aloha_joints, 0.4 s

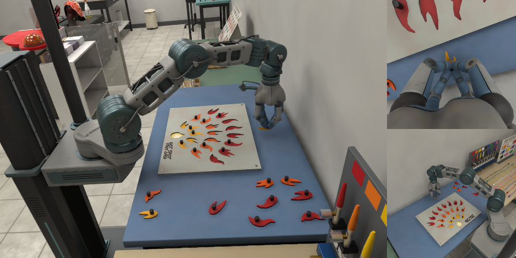R joints 39 -63 53 53 0 74 -2, 662 104 58, 0 0 -100, 90 43 0, 6, tips 0 -12 157, 13 0 157, 0 12 158, -12 0 157. Torso joints 582. Base. Camera 459 -831 642, -7 84 -53, 100 2 -9
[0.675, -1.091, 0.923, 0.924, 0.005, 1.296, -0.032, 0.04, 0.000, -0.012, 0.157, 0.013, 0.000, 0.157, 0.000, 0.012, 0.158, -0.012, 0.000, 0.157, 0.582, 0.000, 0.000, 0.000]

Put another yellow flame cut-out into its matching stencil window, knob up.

[0.953, -1.553, 0.728, 1.261, -0.004, 1.157, 0.791, 0.00, 0.000, -0.001, 0.151, -0.004, 0.000, 0.147, 0.000, -0.006, 0.147, 0.004, 0.000, 0.148, 0.582, 0.000, 0.000, 0.000]
